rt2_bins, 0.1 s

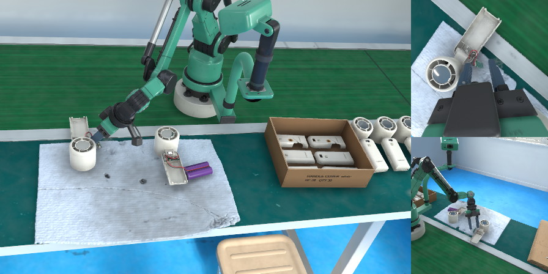R 291 184 49, 42 -35 -84, -64 -77 0, 32. Camera 348 1060 833, -26 -71 -65, -96 22 15

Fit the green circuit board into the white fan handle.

0 128 128 127 128 128 128 149
